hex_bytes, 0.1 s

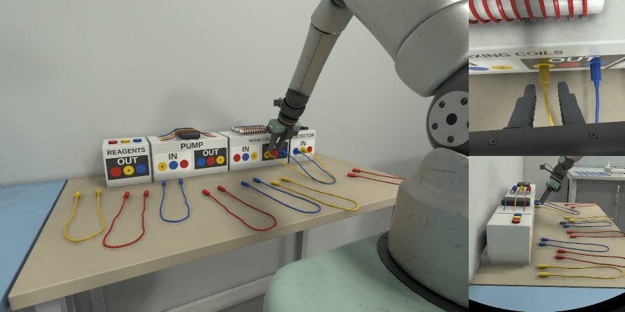R 152 208 915, -22 87 44, 89 0 46, 26. Camera 1072, 0 25 97, 100 -1 0

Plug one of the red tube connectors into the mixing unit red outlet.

75A89F77284480277CC30
